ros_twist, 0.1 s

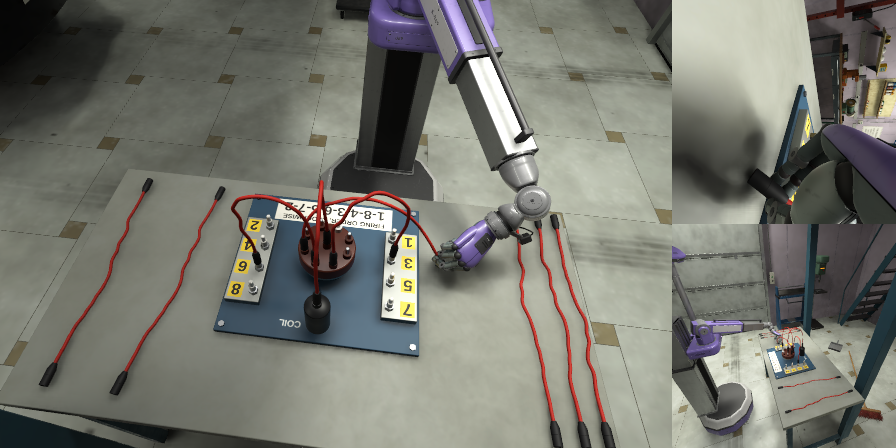R 721 110 23, -24 -64 -73, 94 -34 -1, 9, tips 16 36 121, 23 62 122, 7 58 122, -8 30 72, -16 30 63. Base. Camera 1218 -94 823, -57 -5 -82, -13 99 2

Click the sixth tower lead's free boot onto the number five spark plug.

twist: {linear: {x: 0.000, y: 0.000, z: 0.000}, angular: {x: 0.00, y: 0.00, z: 0.00}}
gripper: {position: 0.000}
thumb: {thumb_x: 0.000, thumb_y: 0.000, thumb_z: 0.000}
index: {index_x: 0.000, index_y: 0.000, index_z: 0.000}
middle: {middle_x: 0.000, middle_y: 0.000, middle_z: 0.000}
ring: {ring_x: 0.000, ring_y: -0.003, ring_z: -0.011}
little: {little_x: 0.000, little_y: 0.001, little_z: -0.017}
cmd_vel: {linear: {x: 0.000, y: 0.000}, angular: {z: 0.00}}
